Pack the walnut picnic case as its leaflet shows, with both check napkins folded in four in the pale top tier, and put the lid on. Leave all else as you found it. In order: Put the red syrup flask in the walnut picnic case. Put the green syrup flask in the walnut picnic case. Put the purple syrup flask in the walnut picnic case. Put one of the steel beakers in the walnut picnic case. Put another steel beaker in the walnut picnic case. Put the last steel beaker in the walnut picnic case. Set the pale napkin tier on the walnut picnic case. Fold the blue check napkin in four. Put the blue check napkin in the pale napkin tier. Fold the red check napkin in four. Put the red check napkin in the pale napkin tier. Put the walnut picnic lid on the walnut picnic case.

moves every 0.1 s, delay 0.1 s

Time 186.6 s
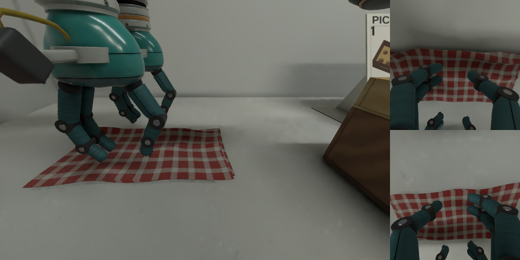C530 R475531293500600500400500501042t500469646i512529646m488529647e549480300 L475531322500600500600500499042t500530645i512471647m488471646e408455296 E500530

hold
hold
R501508505 L501508505
R501517510500499500500 L501517510500499500500
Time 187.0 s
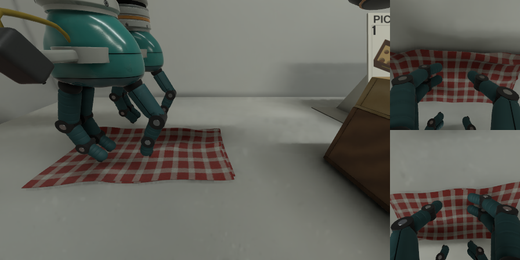C530 R475532293500600500400500501042t500469646i512529646m488529647e550480300 L475532323500600500600500499042t500530645i512471647m488471646e408455296 E500530

R501522509 L501522508
R500521505 L500521504
R500517501 L500517501
R500511500 L500511500
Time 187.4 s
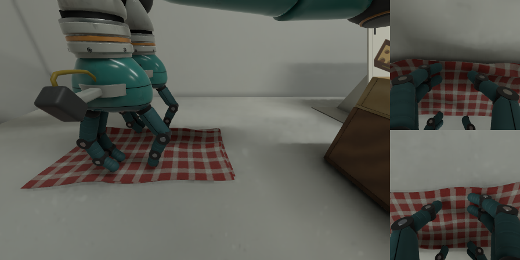C530 R476541296500600500400500500042t500469646i512529646m488529647e550484299 L476541325500600500600500500042t500530645i512471646m488471646e410460297 E500530

R500508500 L500508500
R500507499 L500507500
R500504499 L500504500
R500502500
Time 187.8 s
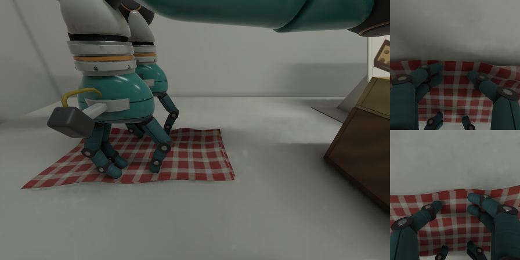C530 R476544296500600500400500500042t500470646i512529646m488529647e550487299 L476544326500600500600500500042t500530645i512471646m488471646e410462297 E500530

Lm500501501
hold
Rt500504500i500496500m500496500 Lt500497501i500504501m500503501
R500503500t500505500m500495500 L500503500t500496500i500504500m500505500
Ri500496500m500495500 Lt500495500i500505500
Rt500505500i500496500m500495500 Lt500495500i500505500m500505500
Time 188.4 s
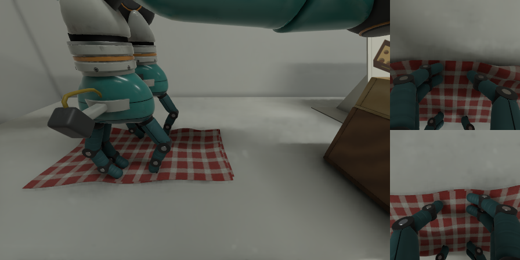C530 R476544296500600500400500500038t500472645i512527646m488526647e550487299 L476544326500600500600500500038t500528646i512473647m488473647e410462297 E500530

Rt500505500i500496500m500495500 Lt500495500i500505500m500505500
Rt500505500i500496500m500495500 Lt500495500i500505500
Rt500504500i500496500m500495500 Lt500495500i500505500m500504500
Rt500504500i500496500m500495500 Lt500496500i500505500m500504500
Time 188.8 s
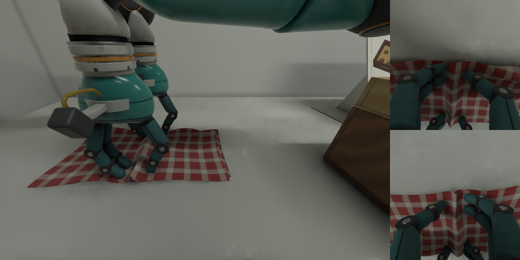C530 R475544296500600500400500500027t500477645i512522646m488521647e550487299 L476544326500600501600500500027t500523645i512478646m488478646e410462297 E500530

Rt500504500i500496500m500495500 Lt500496500i500505500m500504500
Rt500504500i500496500m500495500 Lt500496500i500505500m500504500
Rt500504501i500496501m500495500 Lt500496500i500504500m500504500
Rt500504501i500497501m500495500 L499504500t500496500i500504500m500504500
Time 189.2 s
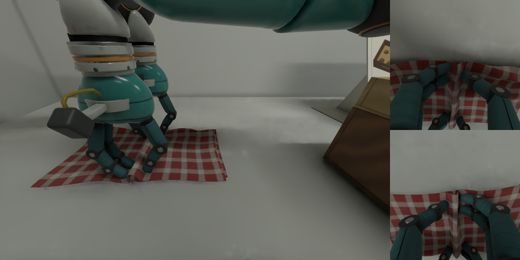C530 R475544296500600500400500500018t500482645i512517646m488515646e550487299 L476544326500600501600500500017t500518645i512484646m488482646e410462297 E500530

R500503500t500504500i500496500m500495500 Lt500496500i500504500m500504500
Rt500505500i500495500m500495500 Lt500496500i500504500
Rt500505500i500495500m500495500 Lt500501500i500505500m500504500
Rm500495500 L499503499i500505500m500504500
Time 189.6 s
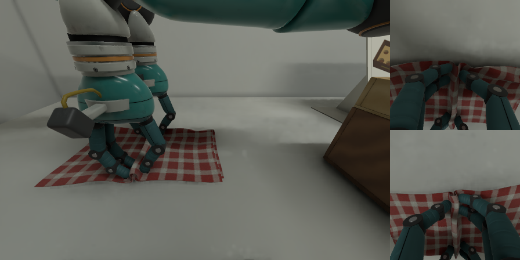C530 R475544297500600500400500500008t500486645i512513646m488510647e550487299 L476544326500600501600500500011t500514645i512488646m488485646e410462297 E500530

Rt500499500i500495500m500494500 Li500505500m500504500
Ri500495500m500494500 L499503500i500505500m500504500
Ri500495500m500493499 Li500505500m500504500
R501503500i500495500 L500504500i500505500m500504500
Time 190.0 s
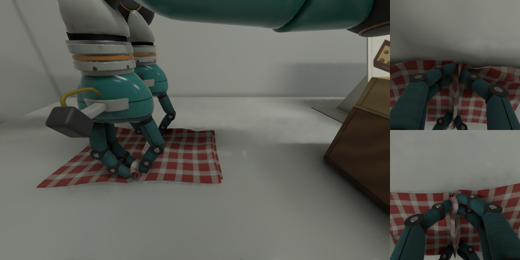C530 R475544296500600500400500500004t500486646i512509647m488506647e550487299 L476544326500600501600500500008t500516645i512493647m488489646e410462297 E500530

Ri500495500 Li500505500m500504500
Ri500495500 L500503500i500504500m500504500
Rt500502499i500499499m500498499 Lm500504500
R501504500t500513495i500492496m500490495 Lt500501500m500504500
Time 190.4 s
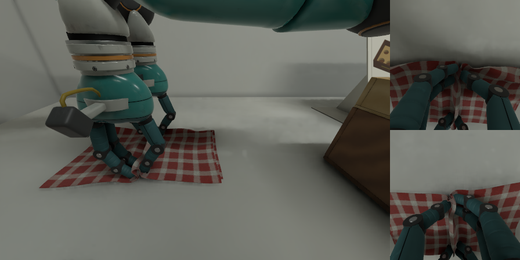C530 R475544296500600500400500500001t500485646i512504647m488503647e550487299 L476544326500600501600500500004t500516645i512498647m488493646e410462297 E500530

Rt500524488i500484491m500482490 Lm500504500
Rt500530483i500479488m500476486 Lm500504500
Lt500495498i500504498m500503498
Lt500483493i500513493m500511494
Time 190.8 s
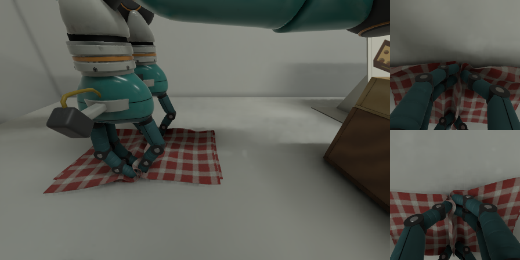C530 R475544297500600500400500500000t500488645i512502645m488502646e550487299 L476544325500600500600500500002t500518645i512499647m488497646e410462297 E500530

Lt500473487i500520488m500518489
Lt500472485i500521487m500520488
L500503500
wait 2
R501491500 L499491500
R501477500 L499477501
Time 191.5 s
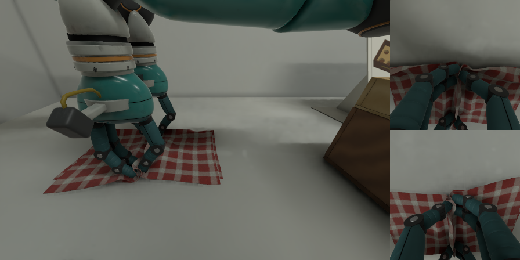C530 R475544297500600500400500500000t500488645i512502645m488501646e550487299 L476544325500600500600500500000t500515644i512500646m488498645e410462297 E500530

R500463500m500477487 L500462501
R500455499 L501454500
R500452500 L501451500
R501452501e498464504 L500452501
